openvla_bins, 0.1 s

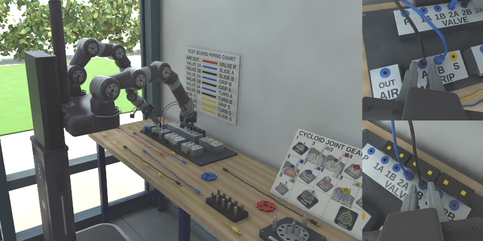R 55 28 2112, 13 53 84, 98 7 -20, 19. L -148 5 2170, 61 69 38, 21 31 -93, 19. Base. Camera 1517, 1 -95 -31

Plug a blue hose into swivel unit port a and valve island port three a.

124 123 113 126 126 128 50 117 120 123 131 130 140 61 128 128 128
